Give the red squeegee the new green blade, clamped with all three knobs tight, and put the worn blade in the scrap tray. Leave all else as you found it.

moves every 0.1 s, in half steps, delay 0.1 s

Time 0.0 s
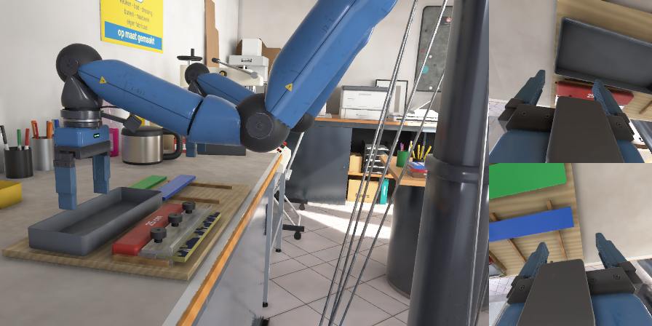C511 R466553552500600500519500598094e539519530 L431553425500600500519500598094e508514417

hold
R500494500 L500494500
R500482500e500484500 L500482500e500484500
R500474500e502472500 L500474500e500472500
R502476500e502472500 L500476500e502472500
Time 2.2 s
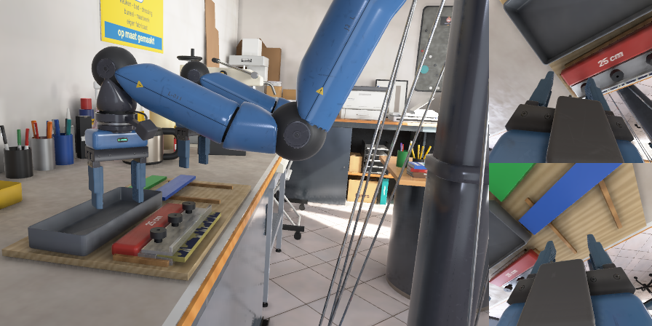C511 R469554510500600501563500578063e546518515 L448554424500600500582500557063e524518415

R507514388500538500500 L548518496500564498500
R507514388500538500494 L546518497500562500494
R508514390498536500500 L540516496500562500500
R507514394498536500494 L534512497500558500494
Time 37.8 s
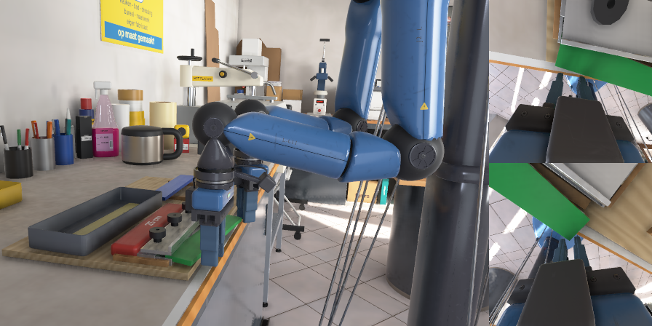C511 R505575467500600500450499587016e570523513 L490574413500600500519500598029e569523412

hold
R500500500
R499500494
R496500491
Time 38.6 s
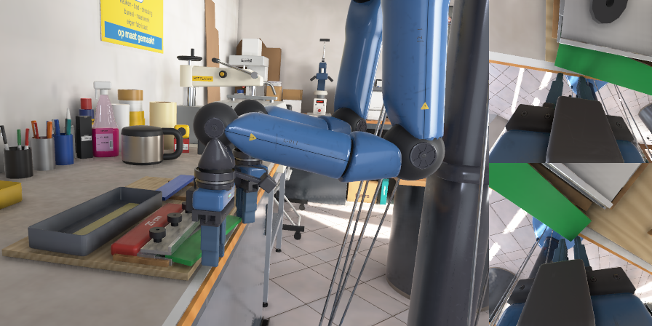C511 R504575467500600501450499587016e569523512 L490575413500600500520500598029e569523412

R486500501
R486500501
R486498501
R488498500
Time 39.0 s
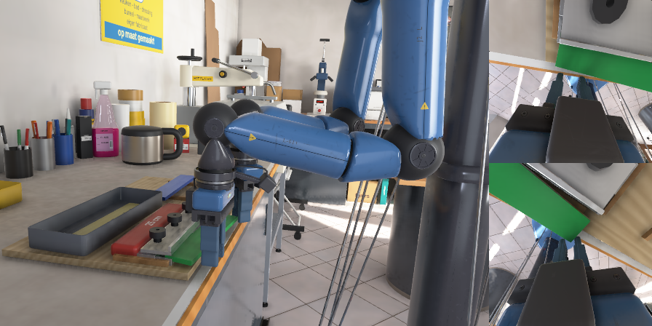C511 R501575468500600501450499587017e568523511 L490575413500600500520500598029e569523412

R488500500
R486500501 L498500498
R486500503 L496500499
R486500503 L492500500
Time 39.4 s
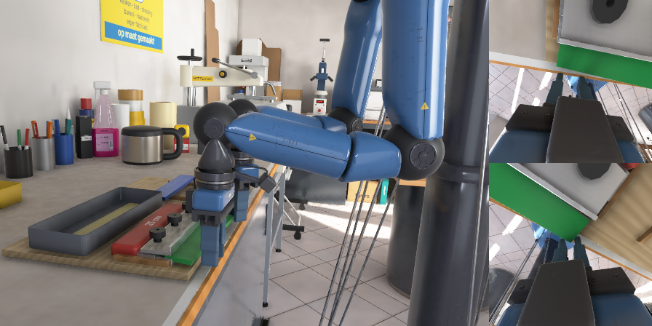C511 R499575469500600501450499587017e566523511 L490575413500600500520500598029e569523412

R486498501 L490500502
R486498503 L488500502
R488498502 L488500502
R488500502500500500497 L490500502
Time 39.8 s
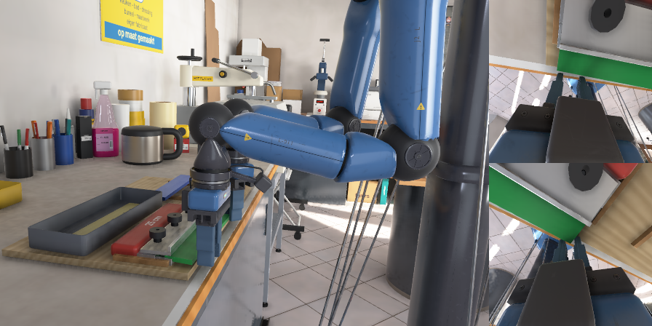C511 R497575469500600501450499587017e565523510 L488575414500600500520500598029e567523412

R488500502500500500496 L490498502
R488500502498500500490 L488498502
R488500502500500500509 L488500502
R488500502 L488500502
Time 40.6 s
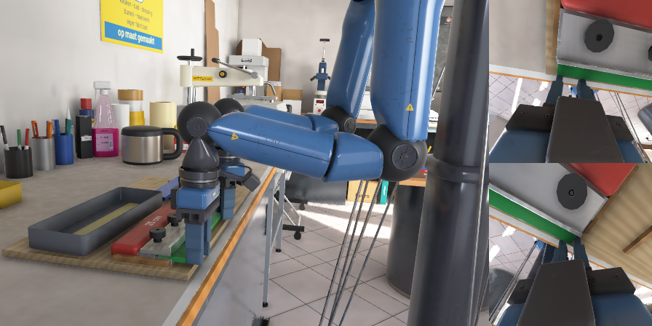C511 R492575471500600500450500586016e561522509 L483575415500600500520500598029e562524412

R492500502
R498500500500500500505 L498500500500500500500
R495500497
L498502498
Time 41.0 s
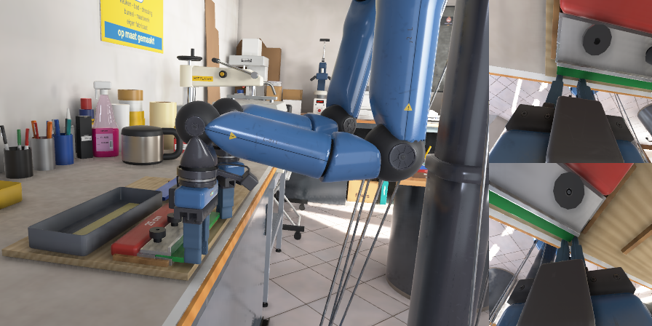C511 R492575472501600501450500586006e561522509 L483574415500600500519500598029e561524412

R493500495
hold
hold
R508486500498500502500 L505486497
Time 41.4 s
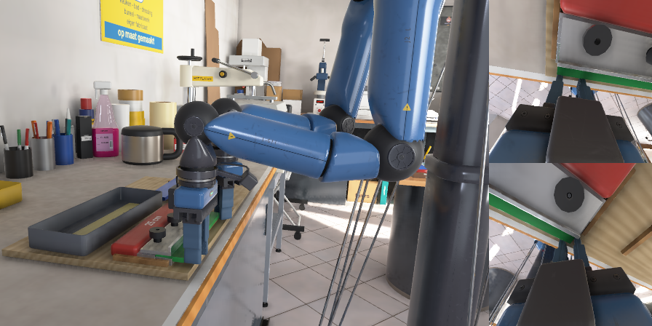C511 R491575471501600500450500586016e561522509 L482574415501600500519500598029e561524412

R515472501 L512470498
R511458502500500502500 L510458500500498500500
R502448500502494500507 L502452502500490502504
R495458497500468500500 L492460502500460500500
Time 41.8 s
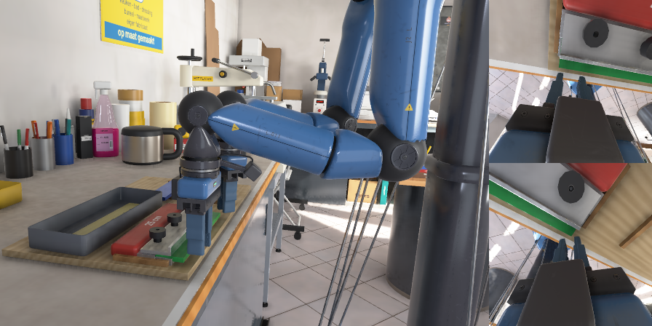C511 R493569471499600500450500586016e563522510 L484569414500600500519500598029e563524412

R487474495500436500513 L484476503500426500507
R478486494502414500500 L477488509500406500500
R472492492502404500506 L472494512500398498508
R467496488500398500500 L466498513500394498500
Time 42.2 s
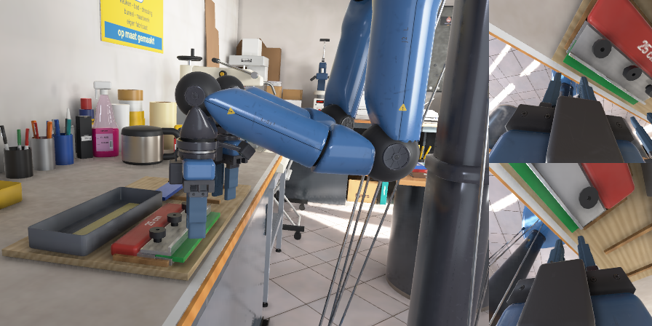C511 R490563470499600500418499558029e559521508 L481563416499600500471500596036e559524412

R460498486500396500506 L462498514500394500503
R458500484500396500500 L458500515500394502500
R456498483500396500503 L458500515500392502500
R458498484500396500500 L462500514500392500500
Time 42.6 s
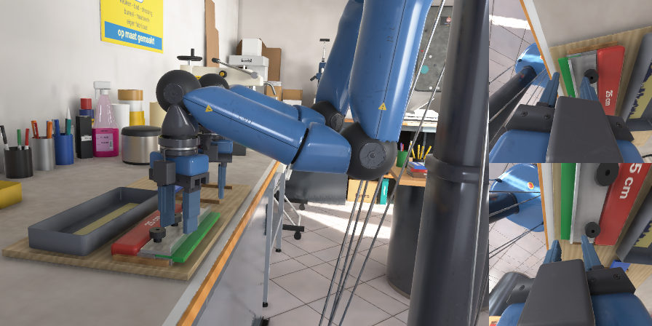C511 R482562467500600500401500484041e551519504 L473562419500600500411500545043e550523413

R465500487500396500500 L468500513500394500500
R474504491500396502500 L476504511500394500500
R480506494500398502500 L483508508500394502500
R489512496500398500500 L491512504500394502500
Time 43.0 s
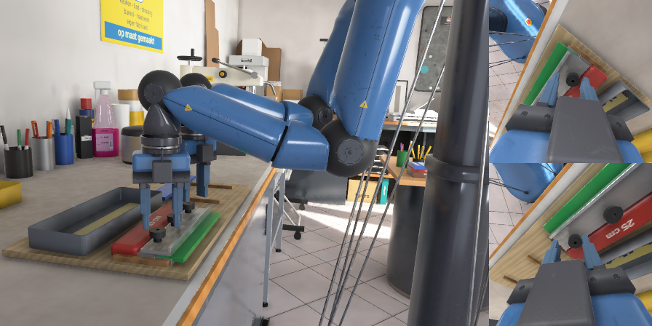C511 R474563464500600500442500418044e544516501 L465563421501600500406501466043e543523414

R493516497500400500500 L494514501500396502500
R498516498500414502500 L498516500500412500500
R500514500500434502460 L500514500500432500460
R500510500500464500460 L500508500500462500460
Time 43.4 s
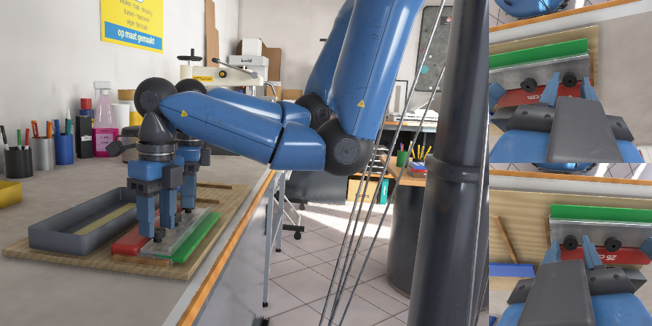C511 R472565464500600500505500400044e543515500 L464566422500600500448500414043e542522414

R500502500500488500460 L500502500500488500460
L500500500
R502500500500500500463
R502500500 L502500500500500500468
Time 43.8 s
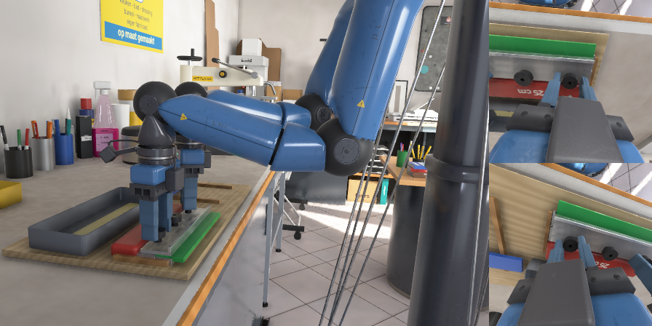C511 R472567464499600501528501404029e543515500 L464567422500600500470500405031e542523414

hold
hold
R502500500500544500500 L502500498500544500500
R502500500498588500500 L502500498500588500500
R502500500498602500500 L502500498500602500500
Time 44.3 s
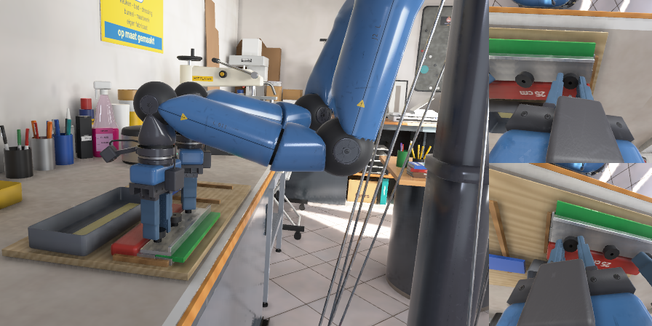C511 R472567464499600501523501403028e543515500 L464567422500600500466500406029e542523414

R502500500500604498500 L502500498500604500500
R502500500500604498500 L502500498500604500500
R502500500498604500500 L500500498500604500500
R502500500498604500500 L499498496500604500500
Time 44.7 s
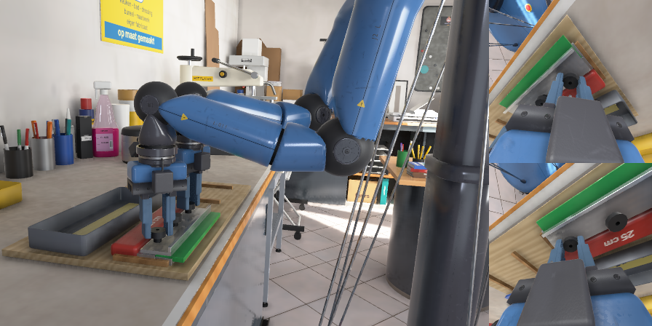C511 R472567464500600500441500419028e543515500 L464567422500600500407500464029e542523414

R502500500500604500500 L499498496500606500500
R502500500500602500500 L499498496500606500500
R502500500500602500500 L499498496500604500500
R502500500500604500500 L499498496500606500500
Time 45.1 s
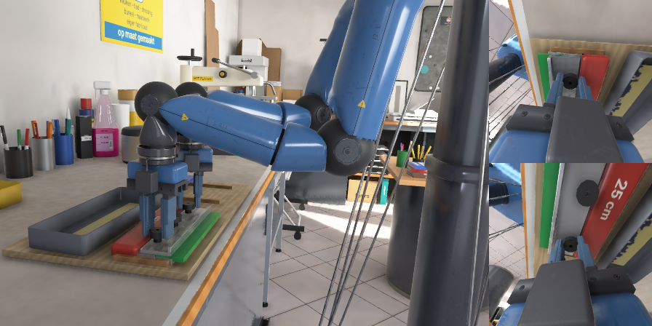C511 R472567464499600500401499485028e543515500 L464567422500600500409500541029e542523414

R502500500498604500500 L497498496500606500500
R502500500498604500500 L497498496500604500500
R502498500500604500500 L498498498500604502500
R502498500500604500500 L498498498500606502500
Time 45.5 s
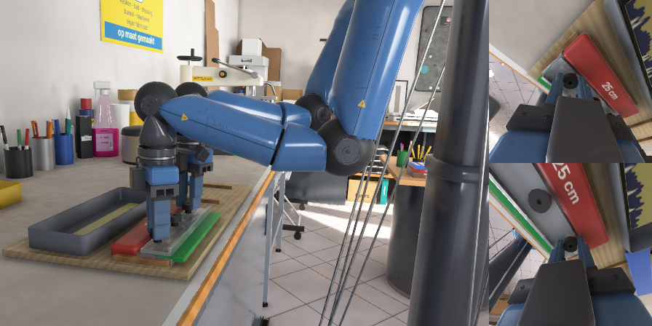C511 R472567464499600500420500559028e543515500 L464567422501600500464500593029e542523414

R502498500500602500500 L498498498500606502500
R502498500500602500500 L498498498500604502500
R502498500500604500500 L498498498500604502500
R502498500500604500500 L498498498500606502500
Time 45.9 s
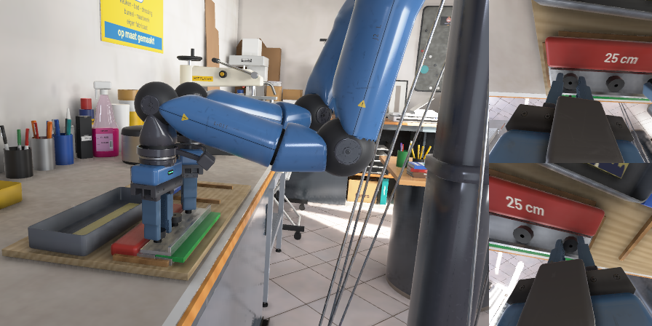C511 R472567464499600500475500597028e543515500 L464568422500600500532500595029e542523414

R502498500498604500500 L498498500500606500500
R502498500498604500500 L498498500500606500500
R500498500500602500500 L498498500500604500500
R500498500500604500500 L498498500500604500500
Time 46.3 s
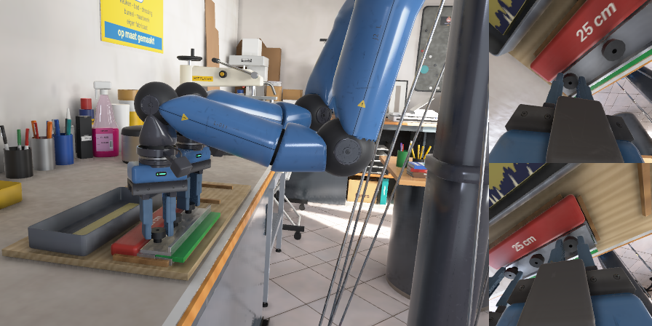C511 R472567464499600500560500580028e543515500 L464568422500600500594500535029e542523414

R500498500498604500500 L498498500502604500500
R500498500498604500500 L500498500502604500500
R500498500500604500500 L500498500500604500500
R500498500500604500500 L500498500500604500500
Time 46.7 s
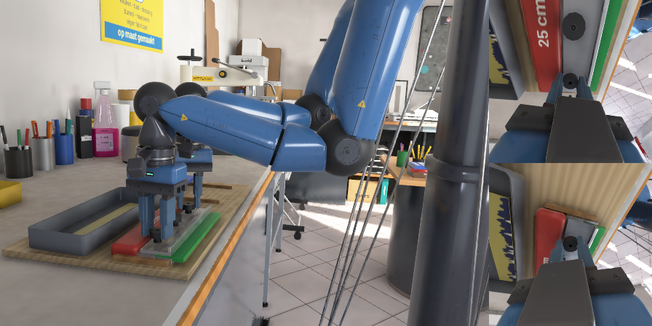C511 R472567464500600500599500515027e543515500 L464568422500600500591500459029e542523414

R500498500500604500500 L500498500500606500500
R500498500500604500500 L500498500500606502500
R500498500500598502517 L502498502500598500516
R500498500500564502500 L502498500500562500500
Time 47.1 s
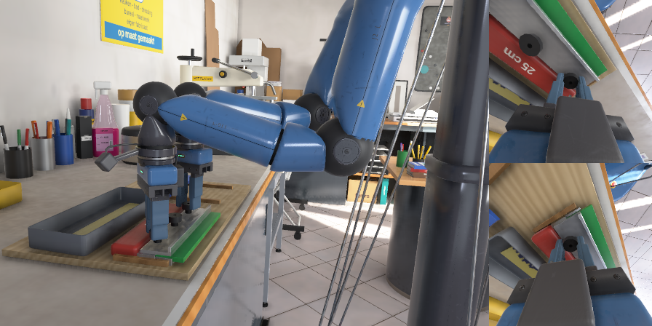C511 R472567464500600500581500442027e543515500 L464568422500600500535500406027e542523414

hold
R500498500500508500500
hold
hold
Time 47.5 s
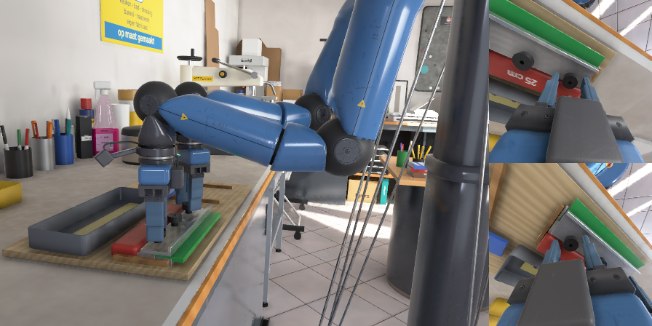C511 R472567464500600500562500421044e543515500 L464567422500600500509500400044e542523414

hold
hold
R503482504 L500494502500472500500
R506464509 L502488502500438500500
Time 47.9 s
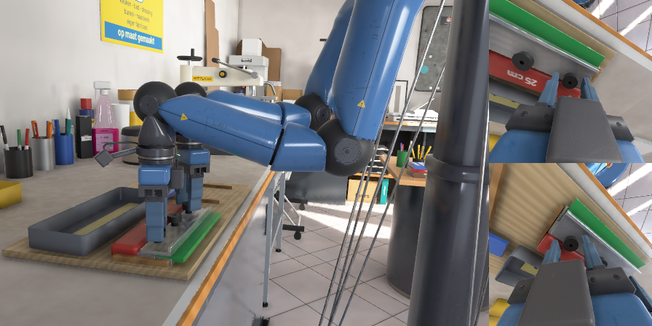C511 R472567464500600500561500421044e543515500 L464567422500600500512500401044e542523414

R513466524500500502500 L502486502500412500500
R523478542501500504510 L503486504500396500500
R533486563501500506500 L502486508500390500500
R539488578501500506524 L502488510500388500500
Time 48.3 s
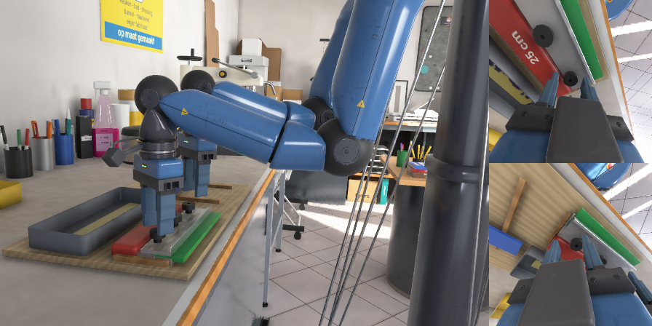C511 R476560471497600500561502421044e547517503 L464564423500600500572500431044e542523414

R544488585501500506500 L504492511500388500500
R544488585501500506537 L505494513500388500500
R544490583502500508500 L504498518500388500500
R541490579504500507521 L504500520500388500500
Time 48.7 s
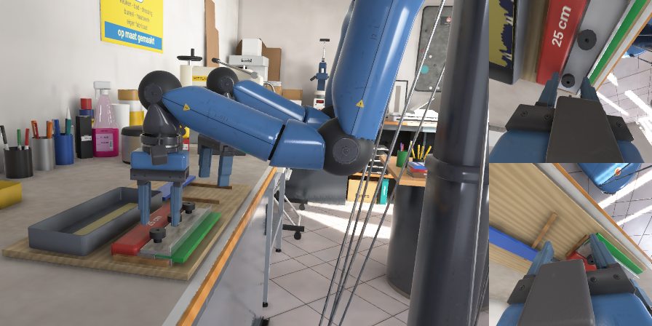C511 R484558487493600501561505421072e560522512 L465563425500600500600500499044e542523414

R534490566503500505500 L505500523500388500500
R524492548 L505498525502386500500
R512498526 L506498527502386500500
R504500507 L504500528500388500500
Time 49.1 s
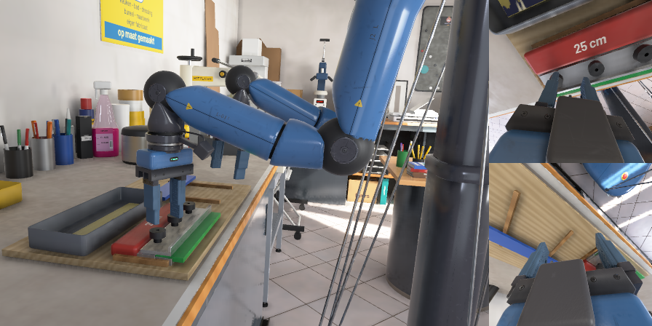C511 R492556502488599502561508421093e572524517 L466563431500600500558500581044e542523415

L504500528500388500500
R500500498500500502500 L506500527502388500500
L507500525502388500500
L505500523500388500500
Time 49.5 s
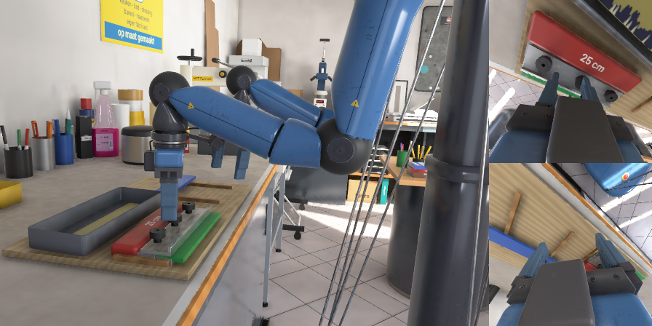C511 R492556502488599502561509421093e573524517 L467563437500600500477500597044e542522416

L505500523500388500500
L504500520502388500500
L503504514502386500500
L502506512500386500500
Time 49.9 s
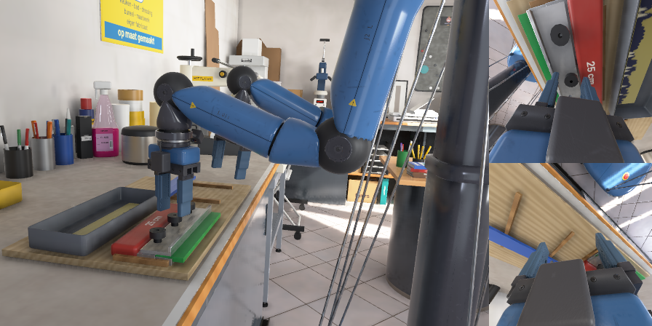C511 R492556502488599502561509421093e573524517 L468563441500600500411500546044e542522417

L502508508500388500500
L501510506500388500500
L503512504500388500500
L502512502500392500500
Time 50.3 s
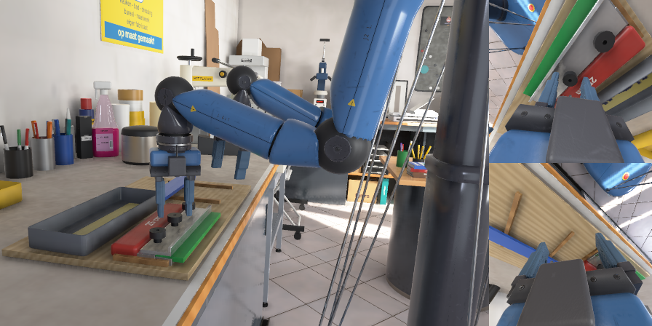C511 R492556502488599502561509421093e573524517 L468565443500600500407500463044e542522417

L500510500500406500500
L500508500500426500460
L500504500500458502460
L500502500500486500460
